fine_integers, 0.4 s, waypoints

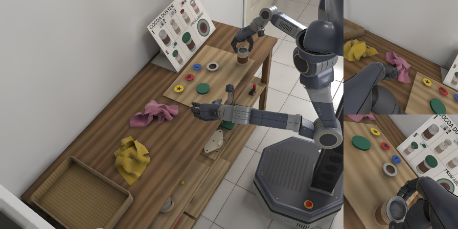R 436 -232 902, -1 0 -100, 98 22 -1, 51, tips 14 13 124, 24 79 125, 6 78 126, -10 42 59, -22 41 54. L 460 216 969, 40 -71 -58, -87 -49 0, 96, tips 15 12 123, 21 -106 124, 4 -106 125, -13 -107 122, -28 -104 102. Base. Camera 67 1044 2053, 37 -52 -77, -90 -41 -15
43625,-23171,90180,-19584,-24507,53,5064,1410,1295,12441,2351,7870,12532,589,7849,12551,-1032,4181,5919,-2185,4111,5377,46038,21599,96931,21093,-12286,10856,9600,1506,1199,12309,2108,-10568,12423,401,-10622,12529,-1253,-10689,12155,-2814,-10439,10221,0,0,0

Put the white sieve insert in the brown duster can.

43658,-23188,89957,-19584,-24517,65,3593,1494,1891,12360,2308,7451,12530,593,7535,12445,-1051,4201,5905,-2144,4109,5366,46052,21591,96923,21094,-12282,10845,9600,1505,1199,12309,2109,-10568,12423,401,-10622,12529,-1254,-10689,12155,-2815,-10439,10221,2,-5,0
